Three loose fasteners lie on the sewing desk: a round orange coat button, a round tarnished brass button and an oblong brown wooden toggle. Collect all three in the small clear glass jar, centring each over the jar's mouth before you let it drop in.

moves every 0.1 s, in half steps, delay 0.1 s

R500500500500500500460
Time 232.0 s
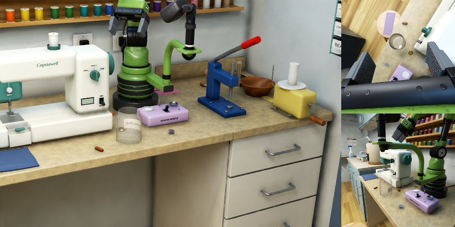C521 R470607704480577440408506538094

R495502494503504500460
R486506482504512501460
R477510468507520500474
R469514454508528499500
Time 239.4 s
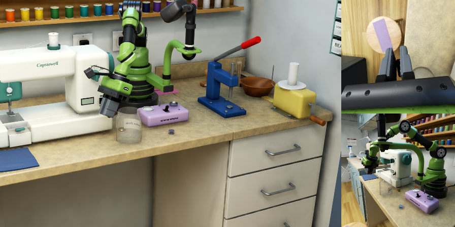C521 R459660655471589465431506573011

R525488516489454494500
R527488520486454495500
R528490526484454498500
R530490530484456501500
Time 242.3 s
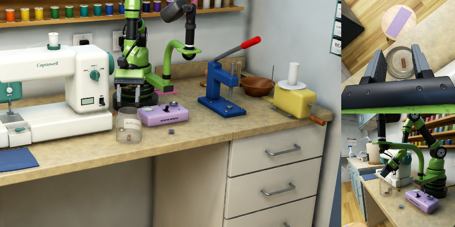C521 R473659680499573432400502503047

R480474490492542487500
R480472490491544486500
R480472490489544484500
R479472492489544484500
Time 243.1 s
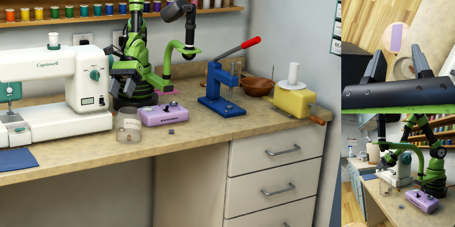C521 R466650678477568431416521549047

R483474502489542482500
R485476504490542480500
R485478504488542479500
R485480506488542479500
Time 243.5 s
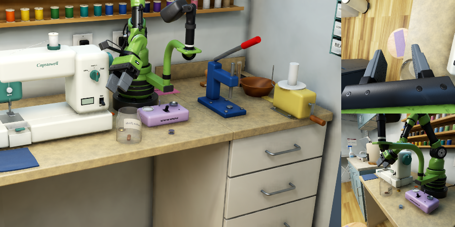C521 R464646678467567433433534566047

R486480509488542479500
R487480510488542479500
R489482512490540477500
R490484513491540478500
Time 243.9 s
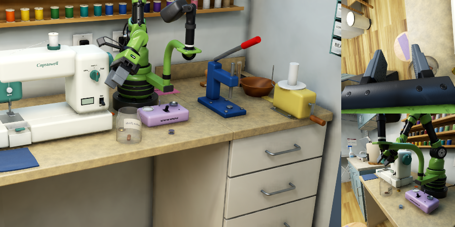C521 R461642679460567438457546578047

R491486516491540478500
R494488518492542477500
R494490518492542477500
R496494522494540475500
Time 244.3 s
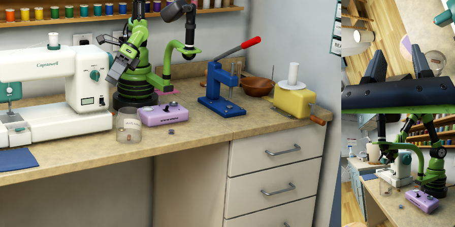C521 R460640682454570444483555582047

R498496523494540475500
R499498524496540475500
R501502526496540475500
R504506528499540474500
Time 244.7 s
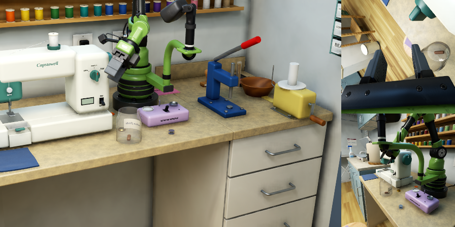C521 R459639686453574453512558580047

R508510529502540474500
R513516530503540472500
R516522532505540474500
R520528537508538473500
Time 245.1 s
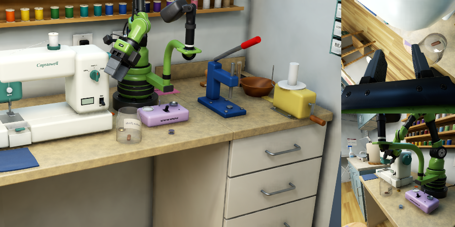C521 R460640690455582464539554574047

R523536540510536473500
R526544542515534474500
R526554545519532474500
R526562549523528480500
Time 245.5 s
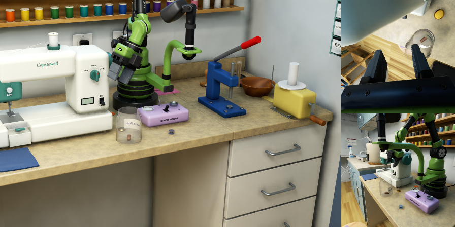C521 R464646697462590478563542565047

R523568552525524484500
R517572558527518488500
R509572562530512493500
R500570570534506498500
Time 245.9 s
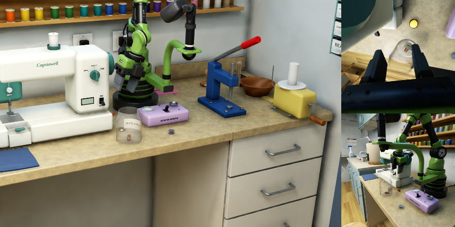C521 R468657706470595496576526559047

R493568577536502502500
R482566584540498507500
R474560588542494511500
R466552589540490513500
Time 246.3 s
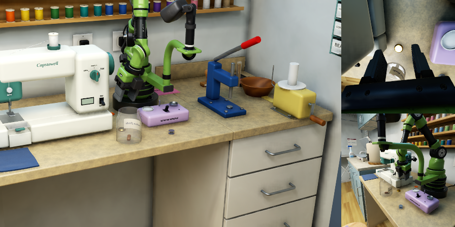C521 R467669718470594517577514562047

R461544586539488514500
R457536580536488515500
R455530574532490514500
R459524562524492511500
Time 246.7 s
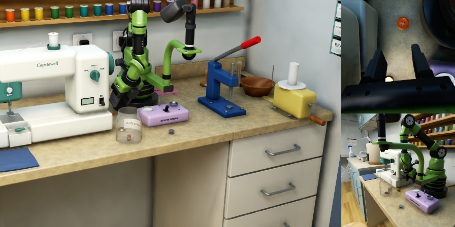C521 R461678733461585536573504569047

R468520546517494508500
R482512527509496504500
R490506513505498504500
hold
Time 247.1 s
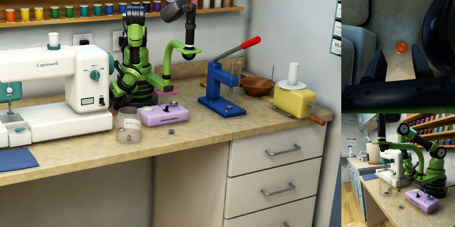C521 R455682742455578544570500572047

hold
hold
R496512505
R492524511500498500500
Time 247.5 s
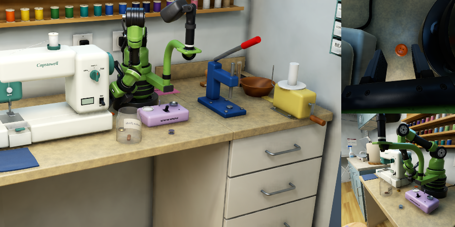C521 R455682743454577544569500572047

R486534515
R485536516
R484536515
R485534516
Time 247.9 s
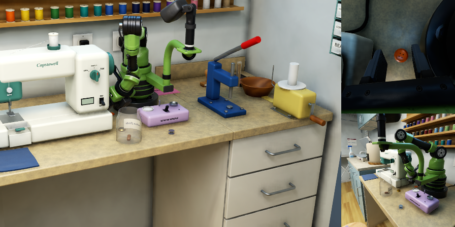C521 R452687745454577544569500573047

R489524512
hold
hold
hold
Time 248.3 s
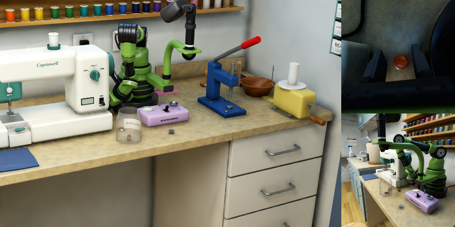C521 R451691747454577544569500572047

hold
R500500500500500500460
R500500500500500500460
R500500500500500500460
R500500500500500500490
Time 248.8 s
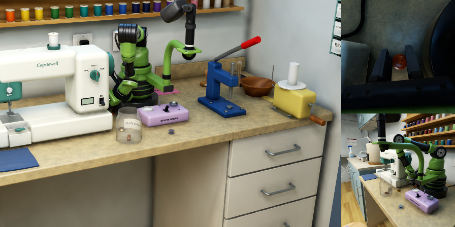C521 R451691747454577544569500572027

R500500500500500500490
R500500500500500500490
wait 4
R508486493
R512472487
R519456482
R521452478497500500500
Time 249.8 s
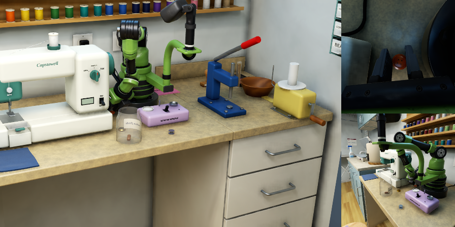C521 R452688745454577544569500573027

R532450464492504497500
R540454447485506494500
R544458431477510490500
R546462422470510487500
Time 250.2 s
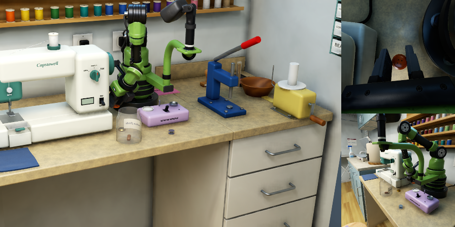C521 R457680739456580541570503571028

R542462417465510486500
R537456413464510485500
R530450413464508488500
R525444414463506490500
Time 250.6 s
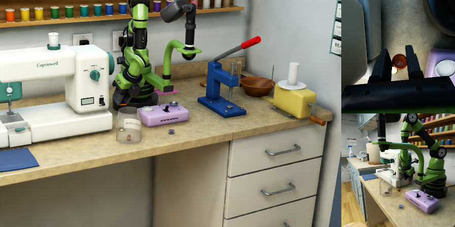C521 R464673725465590526575511565028

R517440420466502492500
R509438427468500496500
R502434434470494500500
R494432438472490504500
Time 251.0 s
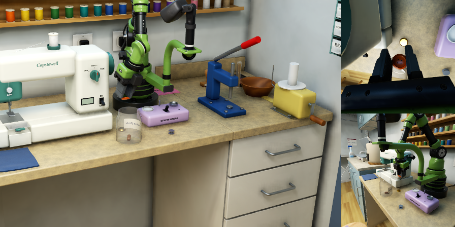C521 R467662711469595508577520561026

R486432442473486510500
R481434446475482514500
R476438449477478518500
R474442451480472523500
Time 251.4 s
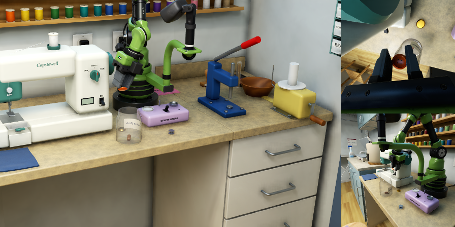C521 R465651701464593490570534563026

R474450455484468525500
R474460458487464528500
R477470460490462527500
R480476463494462528500
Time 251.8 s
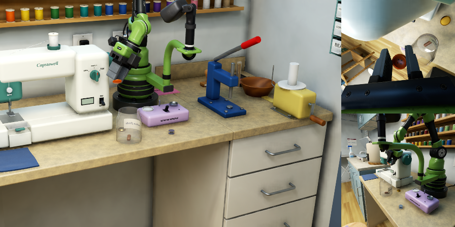C521 R460643694455585474550549571026

R485482466497460528500
R490488470500460527500
R493494472501460526500
R496498475502460524500
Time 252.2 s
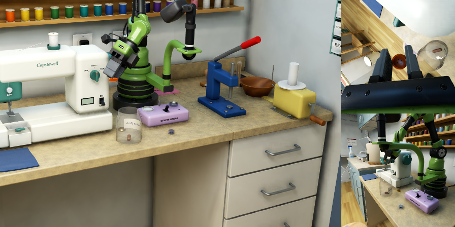C521 R458640688449577461524556579026

R498500476504460525500
R500502477506460525500
R503506480506460525500
R507508480508460523500
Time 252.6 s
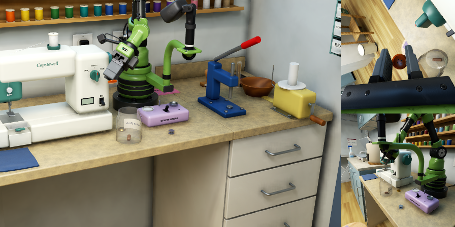C521 R457640684449570451496555583026

R508512483508460523500
R509514484510460523500
R511516488510460523500
R513516490510460523500
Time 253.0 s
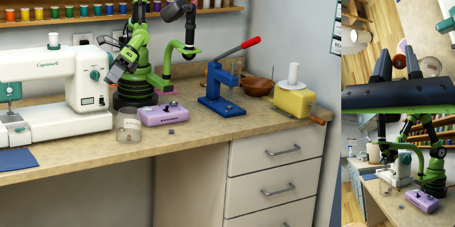C521 R459642681452566442469548582026

R514518491512460521500
R514520491512460521500
R515522494512460521500
R517524498512460521500
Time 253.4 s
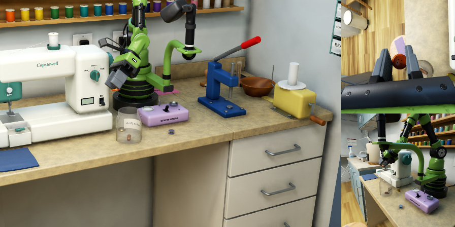C521 R461645679458564436444537574026

R518524499513458520500
R520526500511458518500
R522526501511458518500
R522526504511458518500
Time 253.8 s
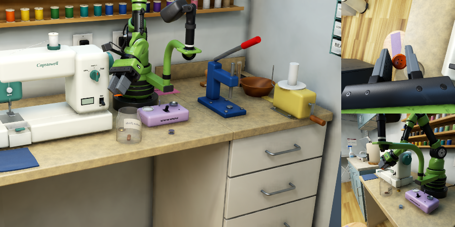C521 R464649679467564431424524560026

R524528505512458517500
R524528508512458517500
R526530509511458516500
R524528511509458514500
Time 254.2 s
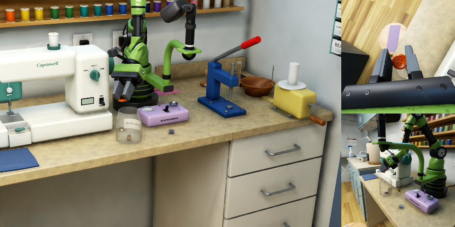C521 R468654680477567429409512540026

R523526512508460513500
R522524511509464512500
R520520510508470509500
R516516509505476506500
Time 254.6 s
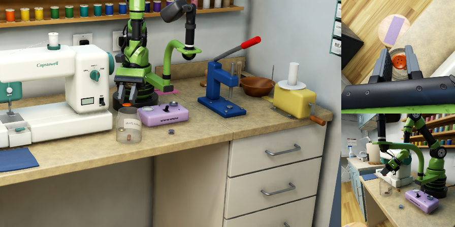C521 R472659681489569428402503518026

hold
R505504504502492501500
hold
R500500500
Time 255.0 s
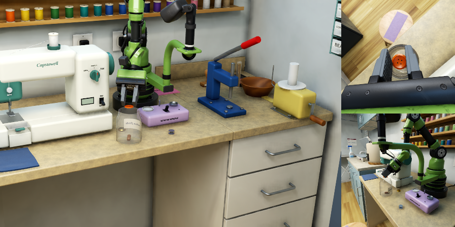C521 R474660683493570429400500509026

hold
hold
R500500500500500500524
hold
hold
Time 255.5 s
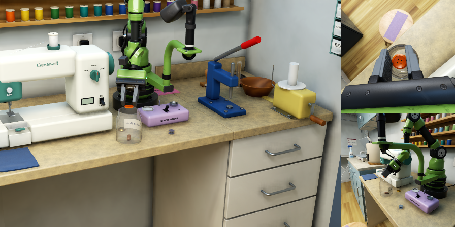C521 R474660683494570429400500509037

hold
hold
hold
hold
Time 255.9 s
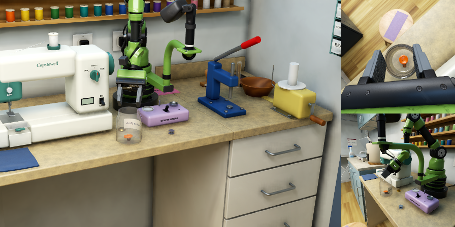C521 R474660683494570429400500509050

hold
hold
hold
R497492498498508496510
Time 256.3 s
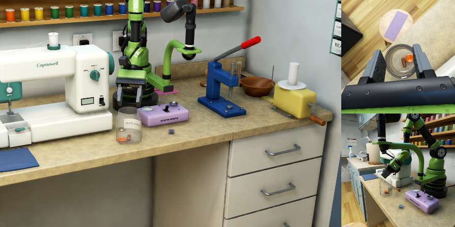C521 R474660683494570429400500509050

R495486496497514490500
R494476495495522486500
R494472495494526481500
R493468492492532477500
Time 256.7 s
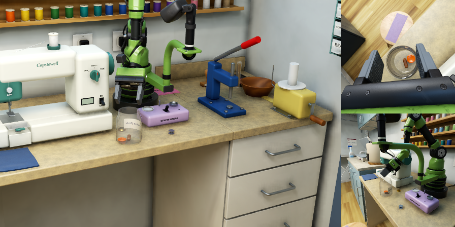C521 R473658682491569429402506518060

R493464492492536474500
R492462494492538474500
R492462497492536471500
R494462498490536470500
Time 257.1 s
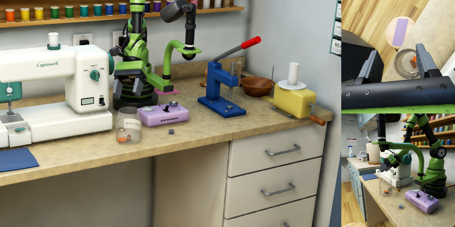C521 R472651681486568428410522537060

R495462496491536468500
R497464498491534468500
R497464498491534468500
R497466500490534470500
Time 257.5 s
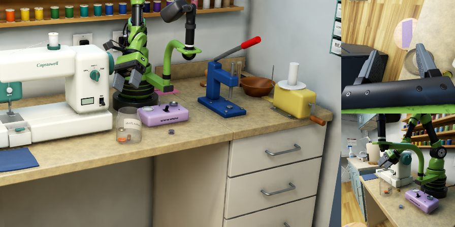C521 R471645681484566427425540553060

R497466500488534469500
R499466502490534467500
R499466502490532467500
R499468502490532467500
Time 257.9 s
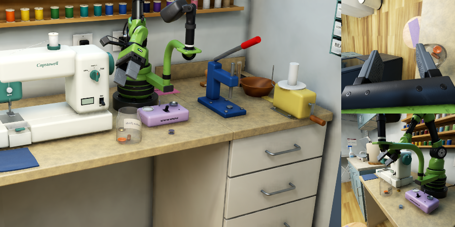C521 R470639681481565427446556563060

R499470504489530464500
R501472506489530464500
R501474506489530464500
R502476504491530466500
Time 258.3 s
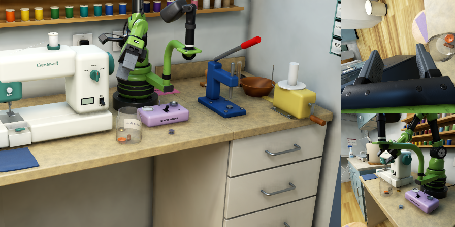C521 R470634682481564426472569567060

R502476504491530466500
R504478505492530464500
R504480505492530464500
R504484505492530464500
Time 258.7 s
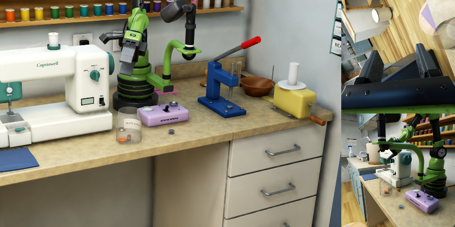C521 R471630682481564426499576565060

R504486505492530464500
R504490505492530464500
R504492505493530462500
R502496507495530464500
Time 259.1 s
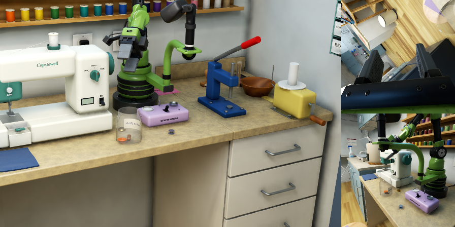C521 R472628683482565426527576559060

R502500507496530465500
R502504507496532465500
R504508508499532464500
R501512508499532464500
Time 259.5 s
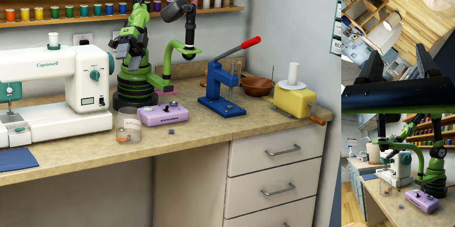C521 R472628684482566427553569550060

R501514508501532466500
R501518508501532466500
R501520508502532467500
R501522508502534467500
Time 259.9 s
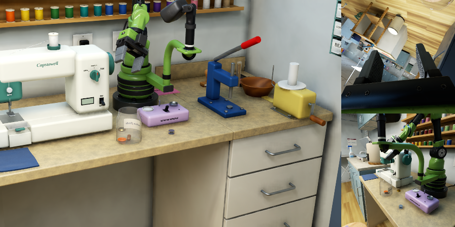C521 R472630686483570431575555537060

R500524510504534468500
R500524510504536468500
R502526511504536468500
R502528511506536469500
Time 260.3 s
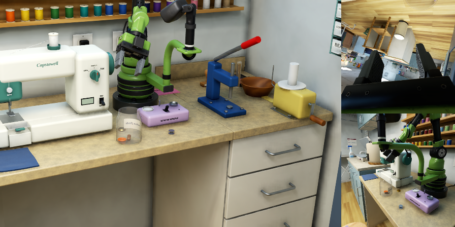C521 R472634687483575436590538521060

R500530513506536469500
R500532513507536470500
R501532516506538472500
R501534516508538473500
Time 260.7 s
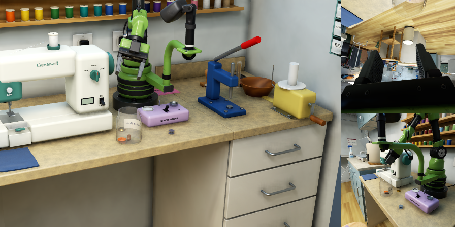C521 R473639690484580442598521501060

R502534517508538473500
R502534517506540475500
R501534518508540476500
R500536520510540477500
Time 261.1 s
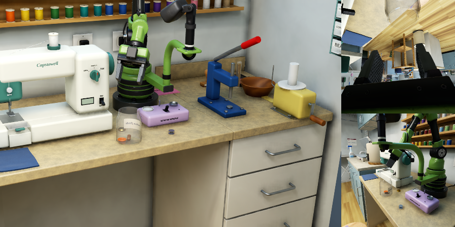C521 R473645692484584449597505478060

R500536520510542477500
R499536522508542479500
R498536523509542482500
R496538525509542484500
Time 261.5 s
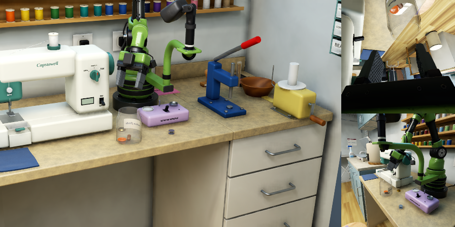C521 R473651696484589457589495455060

R496538525511544486500
R495538526510546487500
R494538528511546488500
R492540531512546491500
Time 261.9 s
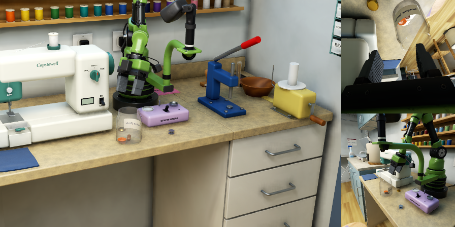C521 R472657700482593467573491433060

R490540533512546494500
R488540533511546496500
R486540532511546498500
R484542528510546503500
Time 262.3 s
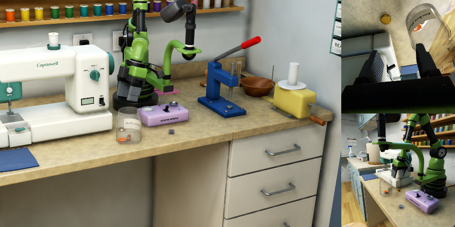C521 R470664706478595479552493415060

R480546523508546506500
R477548518506544509500
R474552511503544512500
R474554501501538516500
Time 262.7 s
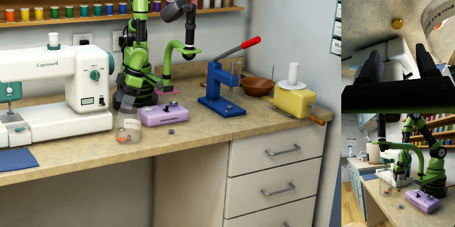C521 R467672709470595491527499404060

R475556494498532516500
R483554492497520510500
R491548496498510506500
R497530498
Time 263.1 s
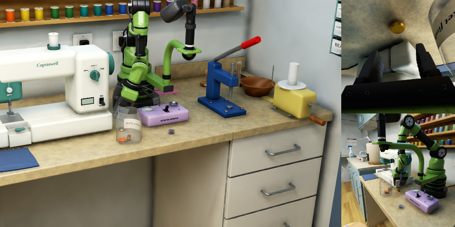C521 R463682709462592496510500400060

hold
R500504500
hold
hold
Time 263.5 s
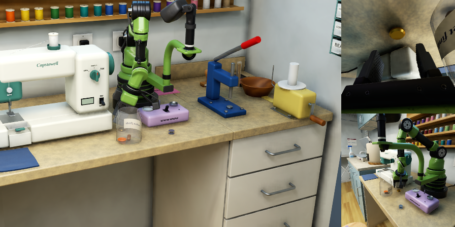C521 R463685709461592496509500400060

hold
R510494510502500494500
R516486519506500489500
R515476516
R505474506501500496500
